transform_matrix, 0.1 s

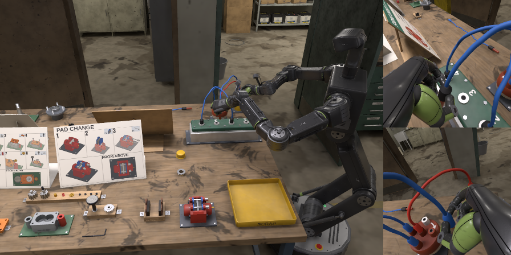R 594 -73 195, 76 26 -60, 34 -94 1, 4, tips 18 33 106, 18 60 108, 6 45 63, -10 43 56, -22 42 51. L 614 191 217, 13 -51 -85, -97 -24 0, 7, tips 19 -31 107, 18 -61 108, 6 -45 62, -10 -43 56, -22 -42 51. Base. Camera 124 1629 1106, 35 -76 -55, -91 -42 0
right matrix: 0.561 0.335 0.757 0.594 0.209 -0.942 0.263 -0.073 0.801 0.011 -0.598 0.195; gripper: 0.004; thumb: 0.018 0.033 0.106; index: 0.018 0.060 0.108; middle: 0.006 0.045 0.063; ring: -0.010 0.043 0.056; little: -0.022 0.042 0.051
left matrix: 0.205 -0.970 0.133 0.614 -0.823 -0.244 -0.513 0.191 0.530 -0.004 -0.848 0.217; gripper: 0.007; thumb: 0.019 -0.031 0.107; index: 0.018 -0.061 0.108; middle: 0.006 -0.045 0.062; ring: -0.010 -0.043 0.056; little: -0.022 -0.042 0.051
base: 0.000 0.000 0.000

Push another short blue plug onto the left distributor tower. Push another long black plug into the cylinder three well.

right matrix: 0.570 0.253 0.782 0.598 0.158 -0.967 0.198 -0.068 0.807 0.010 -0.591 0.183; gripper: 0.000; thumb: 0.018 0.039 0.104; index: 0.019 0.053 0.104; middle: 0.006 0.045 0.062; ring: -0.010 0.042 0.056
left matrix: 0.218 -0.966 0.140 0.629 -0.838 -0.259 -0.481 0.199 0.501 -0.012 -0.866 0.197; gripper: 0.000; thumb: 0.019 -0.041 0.102; index: 0.020 -0.050 0.101; middle: 0.006 -0.044 0.063; ring: -0.011 -0.043 0.056
